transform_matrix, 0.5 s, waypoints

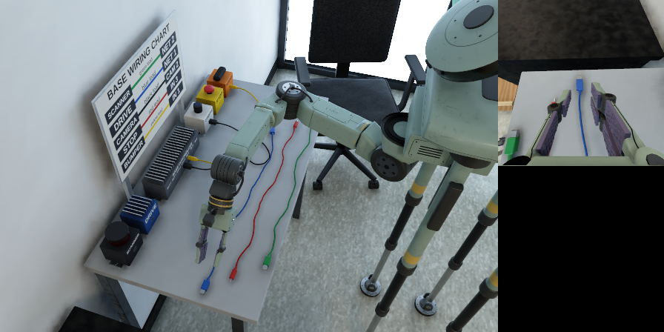R 642 396 78, 1 61 -79, 100 -3 0, 34. Base. Camera 350 918 1093, 22 -63 -74, -95 -32 0
matrix: 0.022 1.000 0.012 0.642 0.790 -0.025 0.613 0.396 0.613 -0.004 -0.790 0.078; gripper: 0.034
base: 0.000 0.000 0.000

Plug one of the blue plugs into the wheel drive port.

matrix: 0.003 1.000 -0.001 0.642 0.790 -0.001 0.613 0.399 0.613 -0.003 -0.790 0.071
